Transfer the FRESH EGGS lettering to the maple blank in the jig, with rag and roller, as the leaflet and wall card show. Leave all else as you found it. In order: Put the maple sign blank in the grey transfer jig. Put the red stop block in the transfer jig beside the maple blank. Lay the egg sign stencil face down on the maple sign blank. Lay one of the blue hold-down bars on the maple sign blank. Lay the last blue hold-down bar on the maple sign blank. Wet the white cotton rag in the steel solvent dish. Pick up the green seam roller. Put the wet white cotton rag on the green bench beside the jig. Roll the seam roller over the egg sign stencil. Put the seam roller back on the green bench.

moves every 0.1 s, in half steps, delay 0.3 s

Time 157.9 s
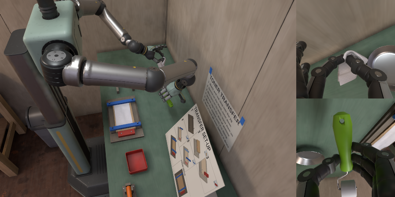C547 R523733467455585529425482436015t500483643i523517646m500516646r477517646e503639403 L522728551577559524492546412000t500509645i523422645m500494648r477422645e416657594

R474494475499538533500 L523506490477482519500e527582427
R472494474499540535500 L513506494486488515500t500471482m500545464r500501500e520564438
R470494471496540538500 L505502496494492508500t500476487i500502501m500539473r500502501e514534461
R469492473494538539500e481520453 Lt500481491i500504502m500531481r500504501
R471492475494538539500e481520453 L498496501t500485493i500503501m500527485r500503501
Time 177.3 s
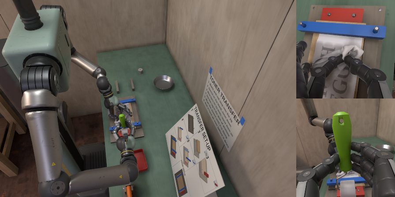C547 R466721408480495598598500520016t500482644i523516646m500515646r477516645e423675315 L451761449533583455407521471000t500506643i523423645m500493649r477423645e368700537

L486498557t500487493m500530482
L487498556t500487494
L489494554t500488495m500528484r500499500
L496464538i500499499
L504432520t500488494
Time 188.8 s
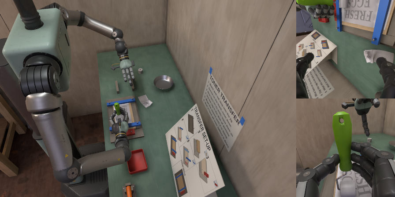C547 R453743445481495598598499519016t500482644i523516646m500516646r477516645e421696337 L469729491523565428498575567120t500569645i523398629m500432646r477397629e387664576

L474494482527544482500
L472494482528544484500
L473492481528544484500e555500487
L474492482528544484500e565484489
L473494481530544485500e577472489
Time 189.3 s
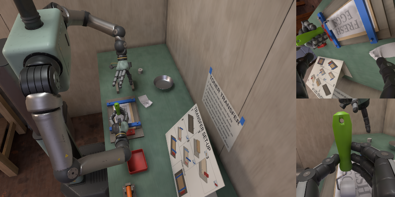C547 R453743445481495598598499519016t500482644i523516646m500516646r477516645e421696337 L462728487509579439542553574120t500569645i523398629m500432646r477397629e396664575

L472494479531544487500e591466483
L473494481532542488500e600462472
L472492479532542491500e610456459
L472494477533542493500e621452439
L474496470534540494500e633442415
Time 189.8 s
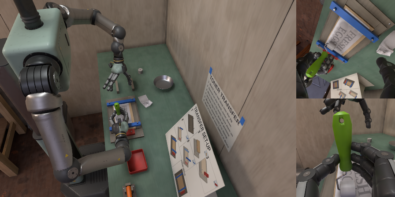C547 R453743445481495598598499519016t500482644i523516646m500516646r477516645e421696338 L455727482500592461577525559120t500569645i523398629m500432646r477397629e415660572

L476500457534540494500e641432388
L489510435525530495500e626432364
L503522411516518497500e604444353
L510526404e575450360
L513528407e551456375
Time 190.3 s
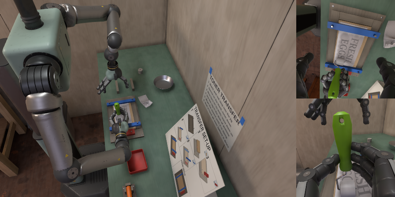C547 R453743445481495598598499519016t500482644i523516646m500516646r477516645e421696338 L448727474499600495596502526120t500569645i523398629m500432646r477397629e455641545

L512530424e530472406
L507534441
L508534457
L504530468
L501516483
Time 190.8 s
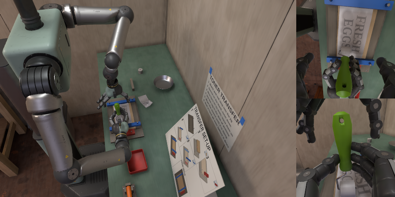C547 R453743445481495598598499519016t500482644i523516646m500516646r477516645e421696338 L452735452500600500598500522120t500569645i523398629m500432646r477397629e468633515

hold
hold
hold
hold
hold
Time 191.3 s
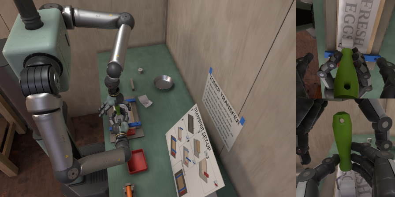C547 R453743445481495598598499519016t500482644i523516646m500516646r477516645e421696338 L453740446500600500598500522120t500569645i523398629m500432646r477397629e468637510

L498498504
hold
hold
hold
L497510503
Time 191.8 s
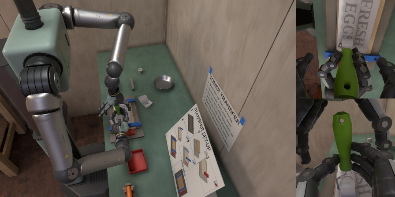C547 R453743445481495598598499519016t500482644i523516646m500516646r477516645e421696338 L453740446500600499598500522120t500569645i523398629m500432646r477397629e468637511

L497520503
L497520500
L498518501
L498510501
hold
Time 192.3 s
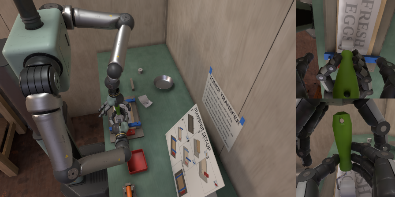C547 R453743445481495598598499519016t500482644i523516646m500516646r477516645e421696338 L453743446500600500598500522120t500569645i523398629m500432646r477397629e468639511

hold
L497504503
L497508503
L498506501
hold
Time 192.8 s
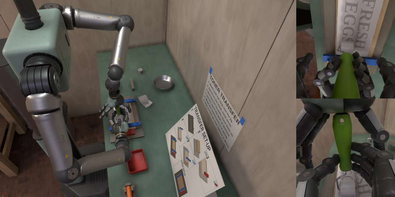C547 R453743445481495598598499519016t500482644i523516646m500516646r477516645e421696338 L453745446500600499598500522120t500569645i523398629m500432646r477397629e468640511

hold
hold
R493504516500494500500 L493508516501496502500
R490504535500490500500 L489514533501490502500
R486504551497488500500 L485514550500488500500
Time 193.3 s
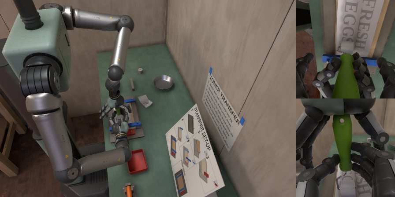C547 R453743445481495598598499519016t500482644i523516646m500516646r477516645e421696338 L453745446500600499598500522120t500569645i523398629m500432646r477397629e468641511

R483504560497488500500 L481514561502488499500
R478504566 L478514569e487502553
R476504568 L475514569e486498557
R475506566498504501500 L475514566500504500500e481498555
R475506560498508501500 L477514562500510500500
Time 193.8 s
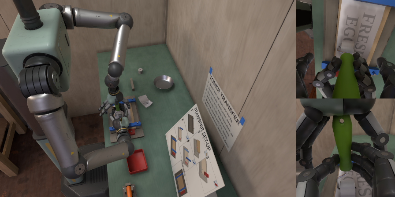C547 R451743454473495596596499527016t500482644i523516646m500516646r477517646e426698344 L451746455500600499596500529120t500569645i523398629m500432646r477397629e466641519

R480506551497512500500 L480514554501512502500
R486506536497512500500 L486514539503510500500
R494506508500504500500 L495514510503502500500
R501506483500496500500 L501514483503494500500
R509506461498490501500t500526487i500482492m500487495 L507514462501490502500
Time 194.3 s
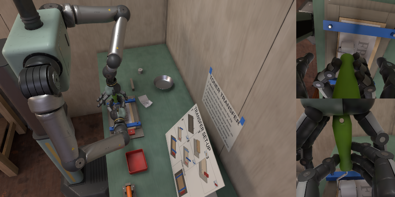C547 R446743470477495597597499523016t500482644i523516646m500516646r477517646e420703352 L446746471500600499597500525120t500569645i523398629m500432646r477397629e461638535

R512504450497490500500 L509514453501490502500
R514504443499490498500 L511514446502492499500
R515504437 L513514441502494499500
R516504436 L515512440
R518504435497502500500 L515512440500502500500
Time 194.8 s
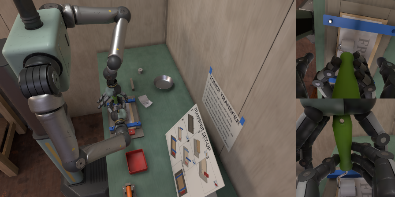C547 R448743464473495596596499527016t500482644i523516646m500516646r477517646e425701349 L448746464500600500596500529120t500569645i523398629m500432646r477397629e464640526

R518504438497508500500 L514512443498508501500e509508445
R514504446499510498500 L512512453500510500500e507504449
R511504454499510498500 L509512461500510500500
R509504464499510498500 L507512471500510500500
R504504480499508498500 L502512487
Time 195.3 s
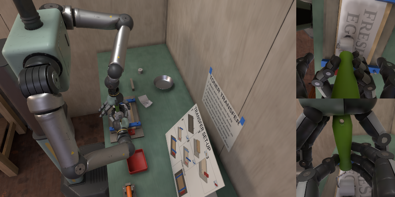C547 R452743449474494596597499526016t500482644i523516645m500515646r477516646e425697341 L452746450500600500596500528120t500569645i523398629m500432646r477397629e467641514

R502504493 L499512498
hold
hold
hold
R502504499
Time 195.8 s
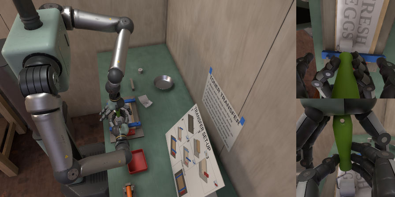C547 R454743442480494598598499520016t500482644i523516645m500515646r477516646e422695337 L454746442500600500598499522120t500569645i523398629m500432646r477397629e468641507

hold
hold
R499504514499506498500 L496512520500506500500
R495506528499512498500 L493512535500512500500
R493506541497516500500 L489512549500514500500
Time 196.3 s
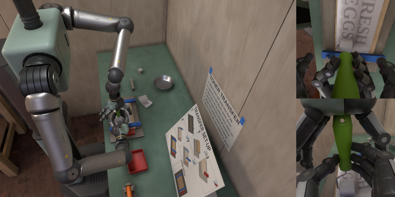C547 R454743442480494598598499520016t500482644i523516645m500515646r477516646e422695337 L454746442500600500598500522120t500569645i523398629m500432646r477397629e468641507

R493506551497516500500 L490514556500514500500
R494506558499512498500 L491514563500510500500
R494506563499508498500 L492514567501506502500
R496506566 L492514570501502502500
R498506568499498498500 L490514569500496500500e483496560
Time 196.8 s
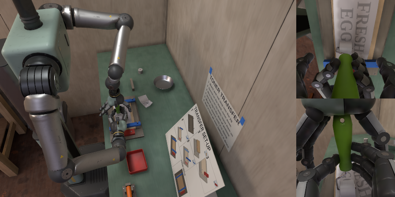C547 R452743450489495599599499511015t500482644i523516646m500515646r477516646e414698340 L453746451501600500599499512120t500569645i523398629m500432646r477397629e467639515

R496506564499492498500 L491514563500490500500e483494554
R496506556500488500500 L491514557501488502500e480502551
R495504546498488501500 L491514547501486502500e481506542
R496504535498488501500 L490514535501486502500
R499504508500488500500 L497514508501486502500
